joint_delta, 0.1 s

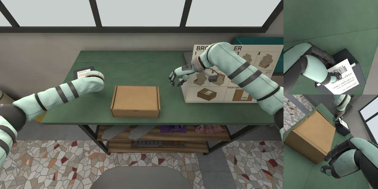R joints 52 52 -36 92 119 -83 -18, 509 -163 985, 1 8 -100, 20 98 8, 10, tips 13 28 104, 18 51 106, 3 51 105. L joints 54 46 -59 90 54 -105 -50, 586 317 915, 73 66 -14, 10 10 99, 16, tips 13 -24 105, 18 -52 106, 3 -54 105. Torso joints 286. Base. Head 0 47. Camera 116 0 1407, 62 0 -79, 0 -100 0

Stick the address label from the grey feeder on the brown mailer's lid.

R500500500500500500500499t500500500m500500500 L500500500500500500500491t500495500i500506500m500505500 B500500500 E499500
